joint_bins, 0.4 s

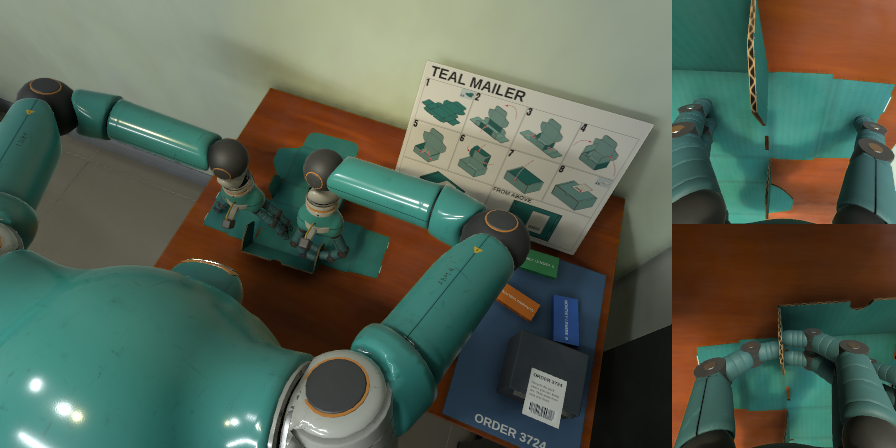R joints 85 44 -78 107 90 -84 -11, 354 -78 790, -28 -1 -96, -1 100 -1, 0, tips 0 -10 129, 12 5 131, -12 5 130. L joints 86 49 -85 112 72 -74 -5, 398 98 760, 0 -1 -100, -1 100 -1, 126, tips 0 86 139, 12 -83 142, -12 -83 142. Torso joints 442. Base. Camera 22 -250 1644, 43 17 -89, 34 -94 -1

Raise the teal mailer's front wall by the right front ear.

128 108 128 60 178 102 78 0 128 128 128 128 128 128 128 128 128 128 128 128 128 128 128 128 255 128 128 128 128 128 128 128 128 128 128 128 128 128
